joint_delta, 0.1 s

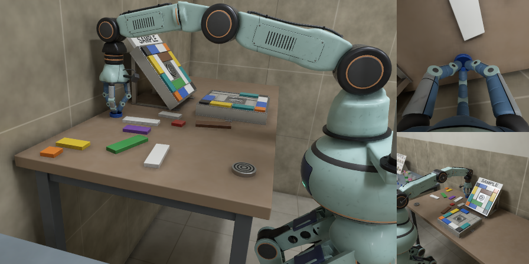R joints 1 61 32 0 77 -47, 674 -17 30, -1 0 -100, 71 71 0, 7, tips 0 -11 147, 11 6 147, -10 6 147. Torso joints 214. Base. Camera 165 847 328, 23 -91 -36, -96 -26 6

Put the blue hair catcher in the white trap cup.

R500499501500501500493t500506497i493496496m507496496 B500500500
